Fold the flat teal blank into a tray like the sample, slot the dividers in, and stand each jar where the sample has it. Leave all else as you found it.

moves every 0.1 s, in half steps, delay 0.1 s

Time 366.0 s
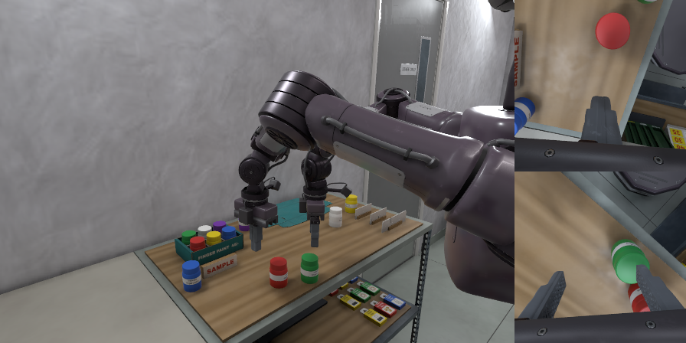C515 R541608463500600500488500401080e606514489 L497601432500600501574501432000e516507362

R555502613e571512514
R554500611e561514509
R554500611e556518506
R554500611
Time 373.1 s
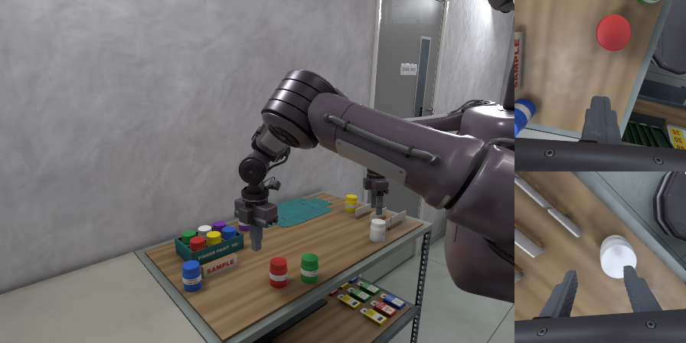C515 R606609515506600502495503400052e666522483 L497601433500600500574500432000e517507362

R499496522503492492500e468492516
R499500524503492492500e468498516
R501500524503492492500e466496516
R503498523503492492500e468498514
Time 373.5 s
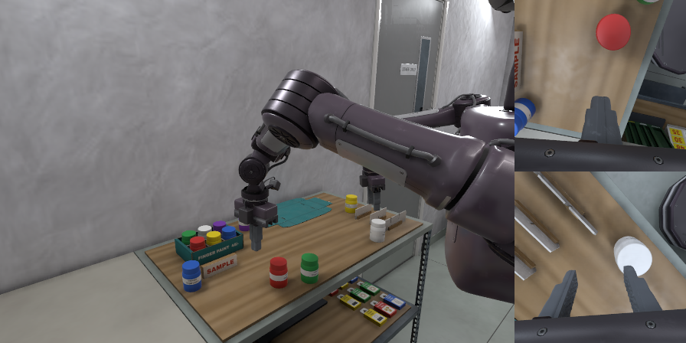C515 R606608521513599504500504400052e659518486 L497601433500600500574500432000e517507362

R501496522503492492500e468500514
R503496523503492492500e466490512
R504498521503492492500
R502498534503490488500
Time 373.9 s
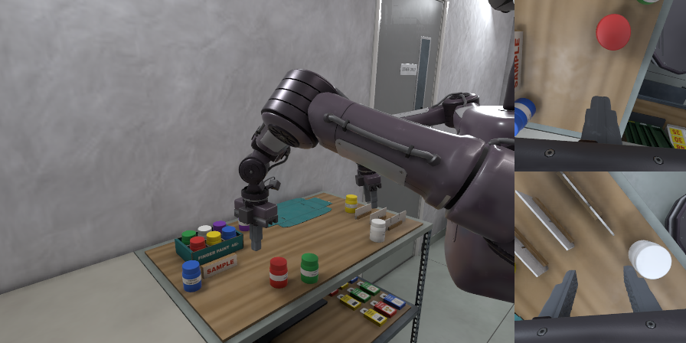C515 R606608526518598506506505400052e655518488 L497601433500600500574500432000e517507362

R501498557502484480500e392430510
R498498570503480474500e360432506
R496498584503476470500e351470503
R499498595502474468500e349514503
